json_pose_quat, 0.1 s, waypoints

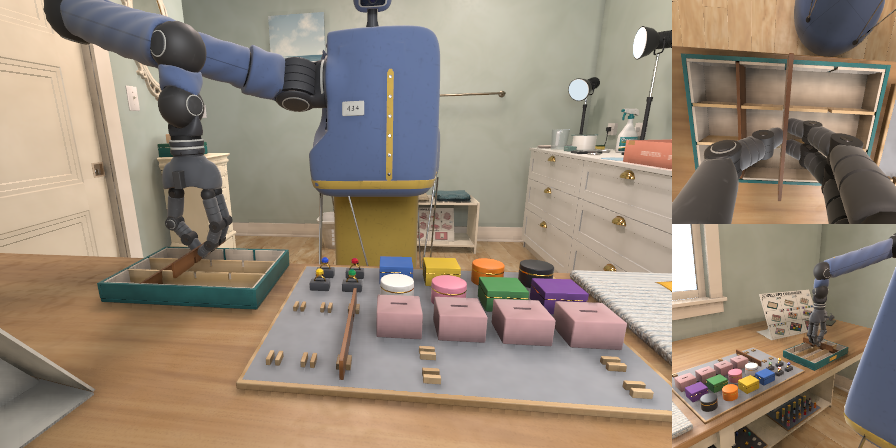R 604 -314 840, -3 0 -100, 0 100 0, 0, tips 0 -11 176, 15 11 178, -15 10 178. Base. Camera 1246 64 1059, -95 -16 -26, -15 99 -2
{"arm": {"position": [0.604, -0.314, 0.840], "rotation": [0.014, 0.000, -1.000, 0.000], "gripper": 0.000, "thumb": [0.000, -0.011, 0.176], "index": [0.015, 0.011, 0.178], "middle": [-0.015, 0.010, 0.178]}, "base": [0.000, 0.000, 0.000]}

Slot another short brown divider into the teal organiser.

{"arm": {"position": [0.607, -0.318, 0.832], "rotation": [0.032, 0.004, -0.999, -0.028], "thumb": [0.000, 0.009, 0.166], "index": [0.015, -0.005, 0.171], "middle": [-0.015, -0.006, 0.171]}}
